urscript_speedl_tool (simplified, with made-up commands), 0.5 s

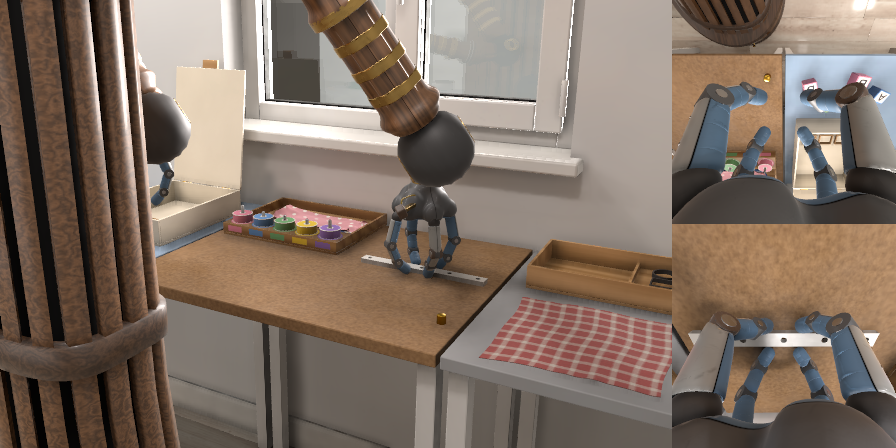R 179 542 1419, 0 100 0, -25 0 97, 50, tips 0 -34 179, 35 0 179, 0 35 179, -35 0 179. L -433 411 1472, 0 100 0, -96 0 -26, 70, tips 0 45 179, 45 0 178, 0 -45 179, -45 0 179. Base. Camera 560, 0 30 95, 100 0 0

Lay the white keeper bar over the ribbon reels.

right: speedl(in_tool([0.000, 0.000, 0.000, 0.00, 0.00, 0.00]), a=5)
right: rq_move(211)
right: set_thumb([0.000, 0.007, 0.000])
right: set_index([-0.012, 0.000, 0.000])
right: set_middle([0.000, -0.012, 0.000])
right: set_ring([0.012, 0.000, 0.001])
left: speedl(in_tool([0.000, 0.000, 0.000, 0.00, 0.00, 0.00]), a=5)
left: rq_move(164)
left: set_thumb([0.000, 0.000, 0.000])
left: set_index([0.000, 0.000, 0.000])
left: set_middle([0.000, 0.000, 0.000])
left: set_ring([0.000, 0.000, 0.000])
set_base([0.000, 0.000, 0.000])
